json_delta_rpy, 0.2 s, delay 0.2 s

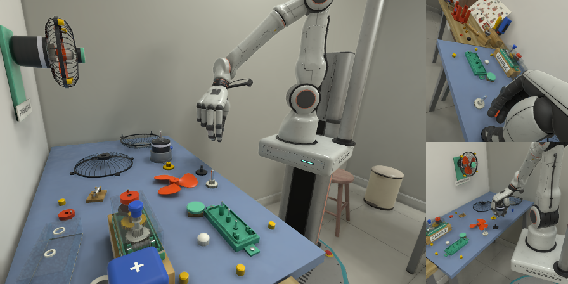R 364 -183 953, 3 6 -100, 91 41 5, 15, tips 22 48 177, 34 85 178, 9 85 177, -14 57 94, -31 56 84. Base. Camera 975 368 1176, -70 -66 -29, -69 72 4

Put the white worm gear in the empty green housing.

{"arm": {"position": {"x": 33.6, "y": 18.8, "z": -8.5}, "rotation": {"roll": 0.4, "pitch": -0.4, "yaw": 3.6}}}
